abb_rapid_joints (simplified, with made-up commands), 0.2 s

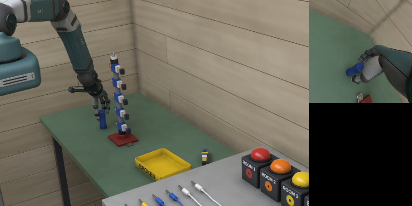R joints -41 89 68 -14 0, 526 423 767, 0 0 -100, 76 65 0, 56, tips 16 11 125, 21 82 126, 4 82 126. Torso joints 832. Base. Camera -279 -1469 1600, 46 81 -37, 85 -52 -8
MoveAbsJ [-40.8,88.8,67.7,-13.6,0.0], v10, fine, tool0;
g_MoveTo 56.0;
Set_thumb [15.6,11.3,124.9];
Set_index [20.8,82.4,125.8];
Set_middle [3.7,82.2,125.6];
Set_torso [832.4];
Set_base [0.0,0.0,0.0];

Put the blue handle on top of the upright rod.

g_MoveTo 43.9;
Set_thumb [15.6,19.8,124.9];
Set_index [20.8,74.4,125.8];
Set_middle [3.7,73.2,125.6];
